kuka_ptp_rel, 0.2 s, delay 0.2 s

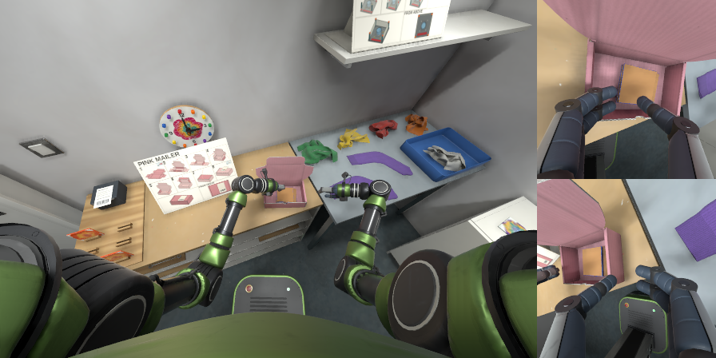R joints 29 7 90 72 -105 71, 533 -267 921, 36 45 -82, 4 -88 -47, 26, tips 0 -22 146, 12 21 147, -12 21 147. L joints -17 3 98 50 -66 99, 547 -24 913, 35 -27 -90, 4 -95 31, 27, tips 0 23 145, 12 -22 147, -12 -22 147. Torso joints 693. Base. Camera 104 0 1686, 55 1 -83, 1 -100 0

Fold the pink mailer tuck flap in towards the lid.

R: PTP_REL {A1 0.02, A2 -0.06, A3 0.12, A4 0.02, A5 -0.03, A6 0.02}
R: GRIP(25.7)
L: PTP_REL {A1 -0.01, A2 -0.07, A3 0.11, A4 -0.01, A5 0.00, A6 0.02}
L: GRIP(26.0)
